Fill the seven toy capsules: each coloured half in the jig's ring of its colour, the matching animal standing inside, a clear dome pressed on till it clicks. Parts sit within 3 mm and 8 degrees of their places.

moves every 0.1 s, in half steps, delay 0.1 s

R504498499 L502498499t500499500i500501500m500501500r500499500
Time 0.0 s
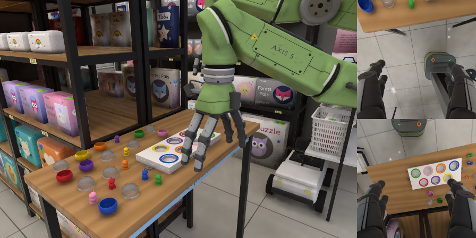C520 R532531466500600500426500433126t518426647i518574647m482574647r482426647e603483439 L521560367500600500574500567126t518574647i518426647m482426647r482574647e591523348

R514498491t500506500i500494500m500494500r500506500 Lt500494500i500506500m500506500r500494500
R525498476t500512500i500489500m500489500r500511500 Lt500488500i500512500m500512500r500488500
R542500457i500489500m500489500r500511500 L504498501t500488500i500512500m500512500r500488500
R554498444t500509499i500489499m500489499r500511499 Lt500491500i500511500m500511500r500489500
R557498441t500506500i500489500m500489500r500511500 Lt500494500i500511500m500511500r500489500
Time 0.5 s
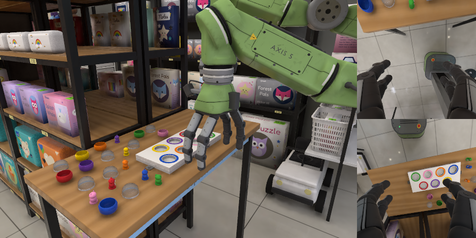C520 R538531460500600500426500433109t518438647i518563647m482563647r482437647e608487436 L521560367500600500574500567107t518562647i518438647m482438647r482562647e591523348

R552498445t500505500i500489500m500489500r500511500 Lt500495500i500511500m500511500r500489500
R541500460t500506500i500488500m500488500r500512500 Lt500495500i500511500m500511500r500489500
R528500473t500507500i500489500m500489500r500511500 Lt500494500i500511500m500511500r500489500
R517500483t500508500i500489500m500489500r500511500 Lt500493500i500511500m500511500r500489500
R509500490t500508500i500488500m500488500r500512500 Lt500492500i500511500m500511500r500489500
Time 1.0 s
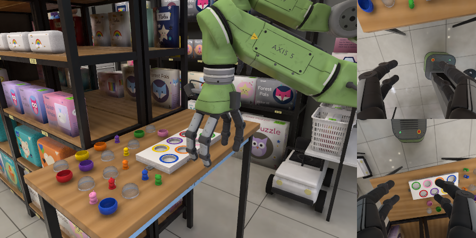C520 R548530449499600500426500433082t518447647i518546647m482546647r482454647e618493429 L521560367500600500574500567083t518553647i518454647m482454647r482546647e591523348

R507500495t500508500i500488500m500488500r500512500 Lt500491500i500512500m500512500r500488500
Rt500509500i500489500m500489500r500511500 Lt500491500i500511500m500511500r500489500
Rt500509500i500495500m500495500r500505500 Lt500491500i500505500m500505500r500495500
Rt500510500i500496500m500496500r500504500 L504498499t500490500i500504500m500504500r500496500
Rt500501500 Lt500499499i500503499m500503499r500497499
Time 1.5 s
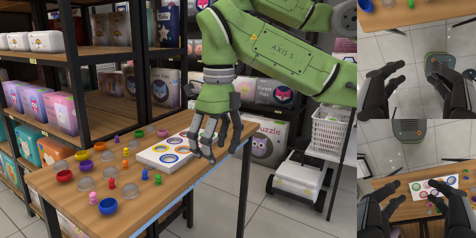C520 R549531448500600500426500433056t518461647i518532647m482532647r482468647e619493428 L521560367500600500574500567056t518540647i518468647m482468647r482532647e591523348

Rt500503499i500491498m500491498r500509498 Lt500497499i500509498m500509498r500491498
Rt500503500i500499500m500499500r500501500 Lt500497500i500501500m500501500r500499500
R506498500t500505500 L504496501
Rt500505501 L506496500t500495500
Rt500501500i500499500m500499500r500501500 Lt500499500i500501500m500501500r500499500
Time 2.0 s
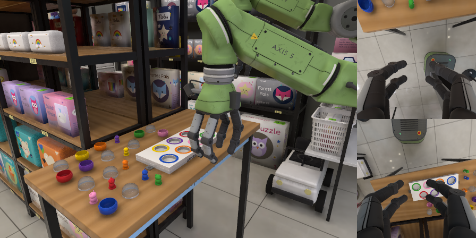C520 R549531448500600500426500433046t518467647i518529647m482529647r482471647e619492428 L521560367500600500574500567047t518534647i518471647m482471647r482529647e591523348

Rt500502500i500501500m500501500r500499500 Lt500497500i500499500m500499500r500501500
hold
hold
B505502502
B513505504
B522508507
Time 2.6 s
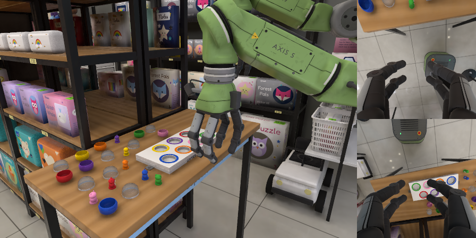C520 R548530448500600500426500433045t518469647i518530647m482530647r482470647e619493428 L521560367500600500574500567044t518530647i518470647m482470647r482530647e591523348

B531511510
B538514513
B545517515
B549519516
B553520517
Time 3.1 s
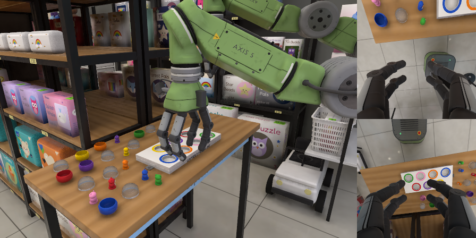C520 R526531453500600500429500430045t518469647i518530647m482530647r482470647e600493435 L502560371500600500571500570044t518530647i518470647m482470647r482530647e576523354

B555521518
B556522519
R504498499 B556522519
B554520518
B551519517
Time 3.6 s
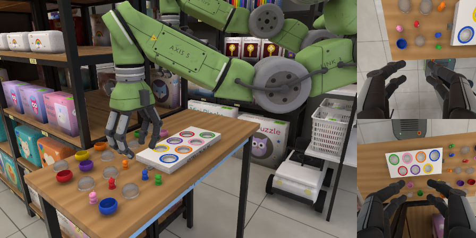C520 R492531458500600500434500425045t518469647i518530647m482530647r482470647e568492445 L474560374500600500566500575044t518530647i518470647m482470647r482530647e548523362

B546517515
B539515513
B532512511
B525510508
B517506505
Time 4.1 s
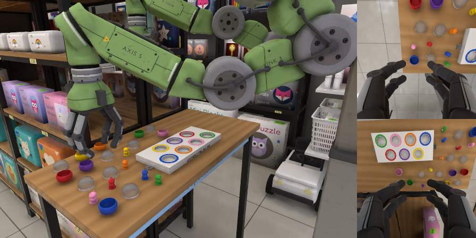C520 R467531460500600500438500422045t518469647i518530647m482530647r482470647e542492451 L453560376500600500562500578044t518530647i518470647m482470647r482530647e527523368

B508503503
hold
hold
hold
hold
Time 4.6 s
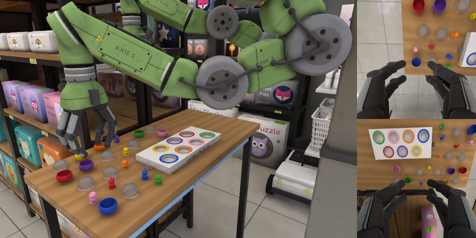C520 R464530460500600500438500421045t518469647i518530647m482530647r482470647e537492452 L451560375500600500562500579044t518530647i518470647m482470647r482530647e523523369

hold
hold
hold
hold
hold
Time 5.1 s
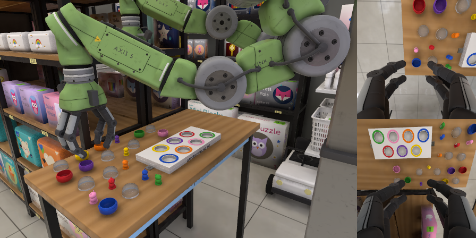C520 R463531460500600500438500421045t518469647i518530647m482530647r482470647e536492452 L450560376500600500562500579044t518530647i518470647m482470647r482530647e522523369

R504494499 L504494499
R502484500e496484501 L502484500e496486501
R502468502e498470500 L502468502e498470500
R502458502e498460500 L502458502e498460500
R504460501e498460500 L504460499e498460500
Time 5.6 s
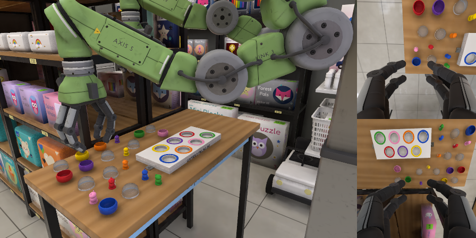C520 R463526460500600500438500421045t518469647i518530647m482530647r482470647e536489452 L450556376500600500562500579044t518530647i518470647m482470647r482530647e522520369

R506470499e498472500 L504470499e498470500
Re498488500
hold
hold
hold
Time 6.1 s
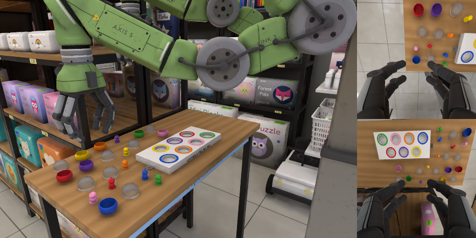C520 R464521460500600500438500421045t518469647i518530647m482530647r482470647e536483452 L450551375500600500562500579044t518530647i518470647m482470647r482530647e522514369

hold
E496502
E476513
E446530
E417546
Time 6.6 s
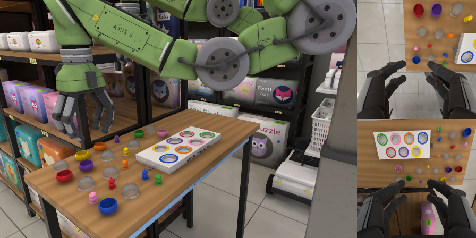C520 R464521460500600500438500421045t518469647i518530647m482530647r482470647e536483452 L450551376500600500562500579044t518530647i518470647m482470647r482530647e523514369

E403553
E412548
E440533
hold
hold
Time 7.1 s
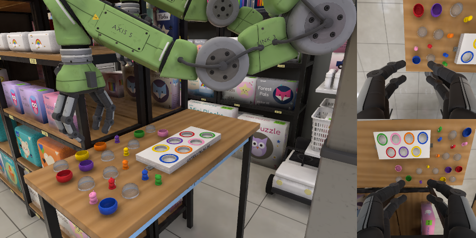C520 R463521460500600500438500421045t518469647i518530647m482530647r482470647e536483452 L450551376500600500562500579044t518530647i518470647m482470647r482530647e522514369

hold
hold
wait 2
R502520509 L504508499500526500500
R501546517 L508518497500556500500
R498570527 L509528495500576500500
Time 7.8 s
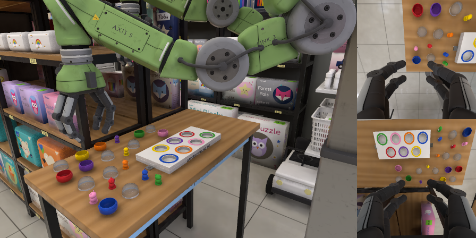C520 R463523461500600500438500421045t518469647i518530647m482530647r482470647e536484452 L450552375500600500567500574044t518530647i518470647m482470647r482530647e522515369

R497584532501500502500 L511534494500586500500
R496592534e501544507 L512538496500592500500e512530499
R496594534e505518506 L511538494500594500500e514520499
R497594532 L512540493500594500500e516514498
R499594531501500504500e502526509 L512540493500594500500e516512498
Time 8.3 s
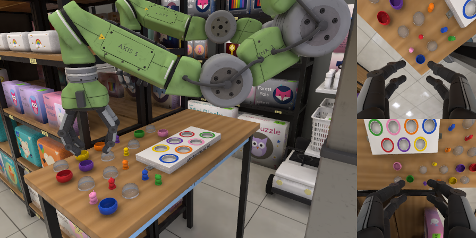C520 R462545469501600500438501421045t518469647i518530647m482530647r482470647e537495455 L452561374500600500600500506044t518530647i518470647m482470647r482530647e525522368

R498594530e505508506 L511538494500596500500e514518499
R497592528 L509538495501596502500
R497596528 L509540495501594502500
R495592529 L506538495498594501500
R495584527 L508538497498594501500
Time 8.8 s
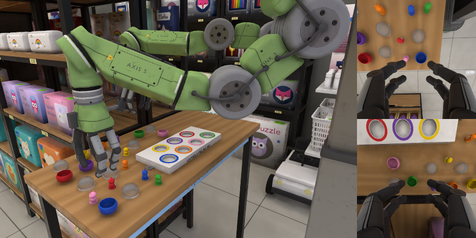C520 R460570476499600500438500421045t518469647i518530647m482530647r482470647e536502459 L454572372500600500570500428044t518530647i518470647m482470647r482530647e529529368

R497570525502498503500 L509540495500594500500
R499548521 L511540494500594500500
R501528514 L511538494500594500500
R500514510 L511532494500594500500
R501506507 L509528495500590500500
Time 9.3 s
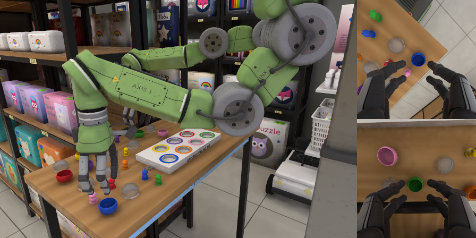C520 R459587482499600501439500421045t518469647i518530647m482530647r482470647e533507462 L456583371500600500491500400044t518530647i518470647m482470647r482530647e531537368

L508520497498572501500
R503498500 L506512498498552501500
L504506499500528500500
L504502499
hold
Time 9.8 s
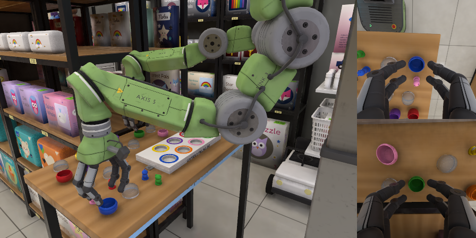C520 R459588483498600501439500421045t518469647i518530647m482530647r482470647e533508462 L457588370500600500439500421044t518530647i518470647m482470647r482530647e532541368

hold
hold
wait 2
R503524500e497518502 Le497498500
R503546500t500503500i500497500m500497500r500503500e492524503 Le497496500
R504544502500502500500t500505500i500495500m500495500r500505500
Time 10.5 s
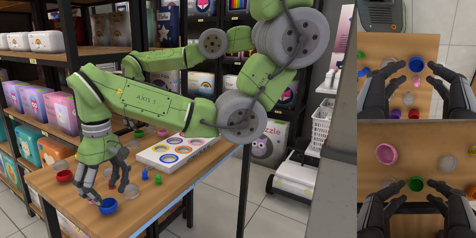C520 R459590483498600502439500421045t518469647i518530647m482530647r482470647e532509462 L457588370500600500439500421044t518530647i518470647m482470647r482530647e533541368

R501524502t500505500i500495500m500495500r500505500
R503512500t500505500i500495500m500495500r500505500
Rt500505500i500495500m500495500r500505500
Rt500505500i500495500m500495500r500505500
Rt500505500i500495500m500495500r500505500
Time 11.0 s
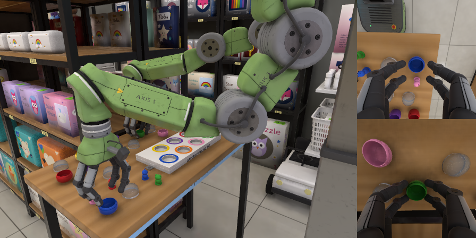C520 R459597483499600502438500422032t518476647i518524647m482524647r482476647e531511463 L457588370500600500439500421044t518530647i518470647m482470647r482530647e533540368

Rt500501500i500498500m500499500r500501500
R503494500t500504498i500493498m500494498r500506498
R504472499t500505498i500492497m500492497r500507497
R510448500
R542442495i500494498m500494498r500506498
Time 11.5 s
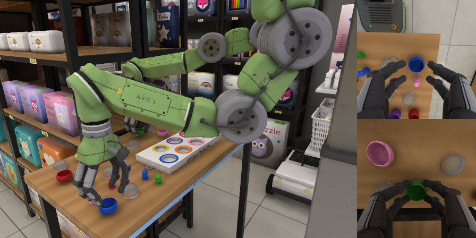C520 R459593483498600502438500421027t518479646i518521646m482521646r482479646e532511463 L457588370500600500439500421044t518530647i518470647m482470647r482530647e533540368

R577452488
R604472484499500498500
R616488483
R619498480498500497500
R618502482
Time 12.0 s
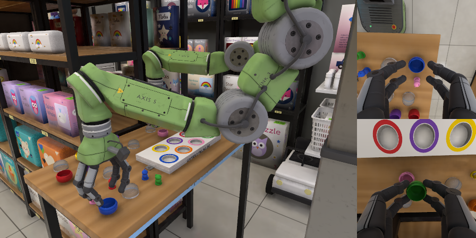C520 R481584480497600501438500421027t518479646i518521646m482521646r482479646e554518458 L457588370500600500439500421044t518530647i518470647m482470647r482530647e533540368

R618502482
R618502482
R618502482
R618504482499500496500
R609506483
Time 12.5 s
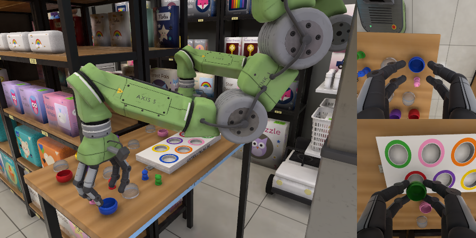C520 R511584475498600501438499421027t518479646i518521646m482521646r482479646e582523450 L457588370500600500439500421044t518530647i518470647m482470647r482530647e532540368

R593510486e577506472 Le500498500
R565518489e552512479 Le500496500
R539522495
R519518498499500498500
R509512498
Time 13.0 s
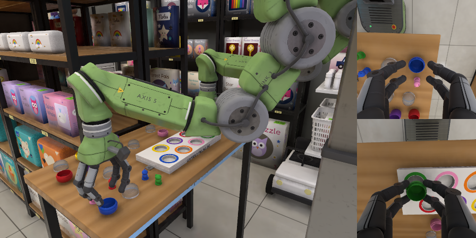C520 R529588472499600500438500421027t518479646i518521646m482521646r482479646e600525443 L457588370500600500439500421044t518530647i518470647m482470647r482530647e532540368

hold
hold
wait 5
R500500500
hold
hold
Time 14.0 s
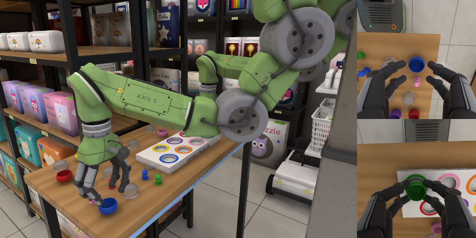C520 R529589472500600500438500421027t518479646i518521646m482521646r482479646e601525443 L457588370500600500439500421044t518530647i518470647m482470647r482530647e532540368

R502500499
hold
L502502499
R503510500 L503522498
R503520500t500504499i500495499m500496499r500505499 L503542498501500502500t500498500i500502500m500502500r500498500
R503520500t500501500i500498500m500498500r500502500 L503542498t500495500i500505500m500505500r500495500
R501510502t500499500i500501500m500501500r500499500 L502528499t500495500
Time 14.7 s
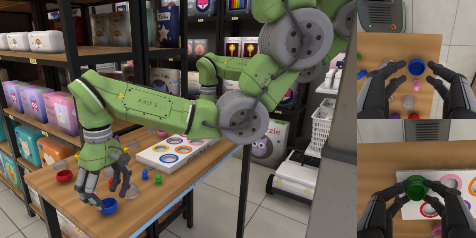C520 R529591472500600500438500421027t518479646i518521646m482521646r482479646e601526443 L457593370500600500439500421044t518530647i518470647m482470647r482530647e533541368

Rt500499500i500501500m500501500r500499500 L503514500t500495500i500505500m500505500r500495500
R502502499t500498500i500502500m500502500r500498500 L503504500t500495500i500505500m500505500r500495500
Rt500498500i500503500m500502500r500498500 Lt500495500i500505500m500505500r500495500
R502498499t500495500i500506500m500506500r500495500 Lt500495500i500505500m500505500r500495500
R500478500t500492500i500509500m500509500r500491500 Lt500499500i500501500m500501500r500499500
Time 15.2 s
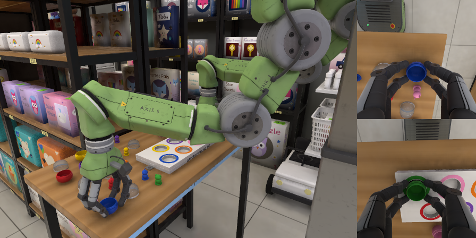C520 R529592472500600500438500421030t519476647i518523646m482523646r482477646e601526443 L458597370500600500439500421029t518522647i518477647m482477647r482523647e534542368

R492454503m500507500 L502496499t500496498i500506498m500506498r500494498
R459456512t500497500i500504500r500496500 L503474500t500495498i500507497m500507497r500493497
R420476522i500501500m500501500 L502450506i500507498r500493498
R398490529r500501500 L499444534t500496499
R394498530 L498452565m500506499
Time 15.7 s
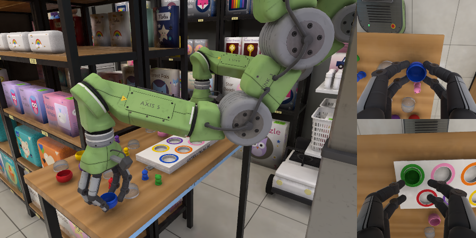C520 R520585474500600500438500421046t519469647i518531646m482531647r482469646e592525447 L458591370499600500439500421026t518521646i518479646m482478646r482522646e534541368

R394502530 L499470587
R397502527 L505486598
R407502524e409482530 L514496599
R422506520e423480525 L521498598
R446508515 L534500595
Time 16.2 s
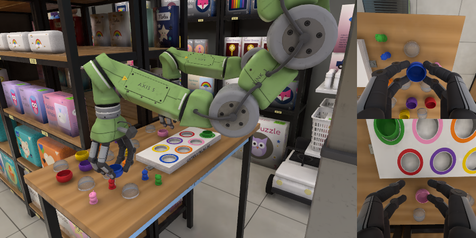C520 R493586482501600500438500421046t519469647i518531646m482531647r482469647e565523456 L458584392499600499439499421026t519521646i518479646m482478646r482522646e530537369

R465510510 L548500590
R482508506 L563498580
R492506503 L574500569
L584500559
L589502549
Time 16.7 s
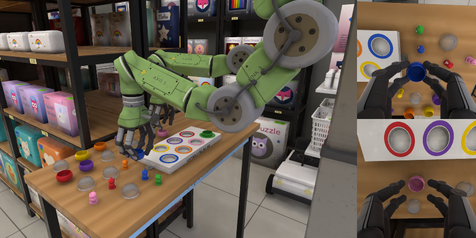C520 R483588485500600500438500421046t519469647i518531646m482531647r482469647e556521459 L471584415499600499439499421026t519521646i518479646m482478646r482522646e532536369

L584506539
L572512527
L550516519
L531518511
L517514505
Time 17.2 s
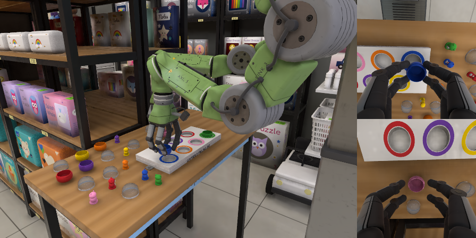C520 R483588485500600500438500421046t519469647i518531646m482531647r482469647e556521459 L490586424499600500439499421026t519521646i518479646m482478646r482522646e538535364

L507508499
hold
L502500499
hold
hold
hold
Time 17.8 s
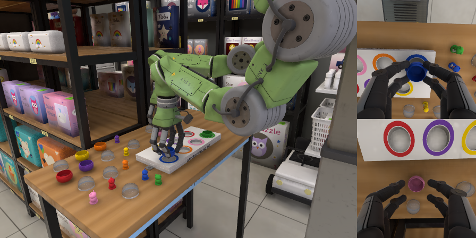C520 R483588485500600500438500421046t519469647i518531646m482531647r482469647e556521459 L492589425500600500439500421026t519521646i518479646m482478646r482522646e538536363

R503524500 L502512499
R503546500t500503500i500497500m500497500r500503500 L503524498t500497499i500504499m500505499r500496499
R504544499t500505500i500495500m500495500r500505500 L503522498t500499500i500501500m500502500r500499500
R502526499t500505500 L502510499t500501500i500499500m500499500r500501500
R502512499t500505500i500495500m500495500r500505500 L503502500t500502500i500499500m500499500r500501500
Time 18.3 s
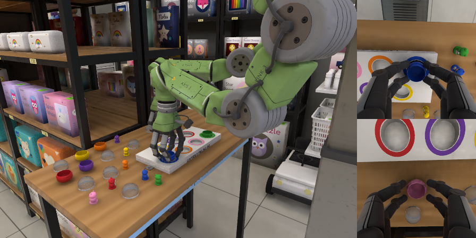C520 R484596485500600500438500421039t519473647i518528646m482528647r482472646e556523459 L492593425500600500439500421027t519521647i518478647m482478647r482522647e538537363

R502502499t500505500i500495500m500495500r500505500 Lt500502500i500498500m500498500r500502500
Rt500505500i500495500m500495500r500505500 L503502498t500502500i500497500m500497500r500502500
Rt500505500i500495500m500495500r500505500 L502498499t500506500i500493500m500493500r500506500
Rt500501500i500499500m500499500r500505500 L499476498500504500500t500507500i500491500m500491500r500509500
R502494499t500503499i500497499m500497499r500503499 L489452496500510500500t500506500m500493500r500507500
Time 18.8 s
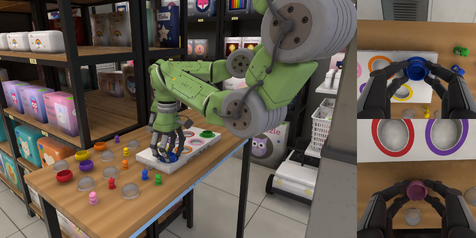C520 R484597485500600500438500421029t519479647i518523647m482523647r482478647e556524459 L492592425500600500438500421036t519526647i518474646m482473647r482526647e538537363

R502472499t500505498i500493498m500493498r500506498 L457456488500518500500i500497500m500497500r500503500
R508448494i500493498r500504498 L422474478500524500500
R531442475t500503499i500494499m500494499 L402490472498528501500m500501500
R557452453t500503499r500504499 L399496472498530501500
R575472436t500504499i500494498m500494498r500505499 L399500472498530501500
